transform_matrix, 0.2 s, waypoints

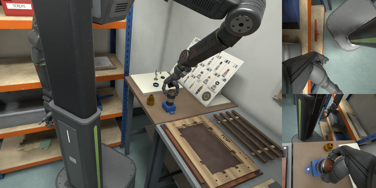R 231 -315 896, 0 -30 -95, -2 95 -30, 38, tips 12 14 104, 20 64 105, 5 65 105, -8 34 48, -18 34 43. L -111 273 624, -81 -5 -58, -56 -18 81, 81, tips 13 10 103, 18 -89 104, 3 -90 105, -11 -90 102, -24 -88 86. Base. Camera -521 -512 1375, 75 37 -55, 49 -87 9
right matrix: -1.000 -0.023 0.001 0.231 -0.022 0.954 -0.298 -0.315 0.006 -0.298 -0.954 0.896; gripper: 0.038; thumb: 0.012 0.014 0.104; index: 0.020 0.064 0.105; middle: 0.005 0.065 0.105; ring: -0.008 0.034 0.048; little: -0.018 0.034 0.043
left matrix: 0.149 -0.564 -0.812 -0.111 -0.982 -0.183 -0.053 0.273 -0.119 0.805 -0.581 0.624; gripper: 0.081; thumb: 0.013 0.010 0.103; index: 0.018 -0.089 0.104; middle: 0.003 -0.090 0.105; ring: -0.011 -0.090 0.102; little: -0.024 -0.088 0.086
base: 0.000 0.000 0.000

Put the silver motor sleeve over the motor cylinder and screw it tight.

right matrix: -0.524 0.813 -0.255 0.231 0.852 0.501 -0.154 -0.315 0.003 -0.297 -0.955 0.896; gripper: 0.023; thumb: 0.013 0.025 0.103; index: 0.019 0.058 0.104; middle: 0.005 0.058 0.104; ring: -0.008 0.035 0.047
left matrix: 0.149 -0.565 -0.811 -0.112 -0.982 -0.183 -0.052 0.272 -0.119 0.804 -0.582 0.624
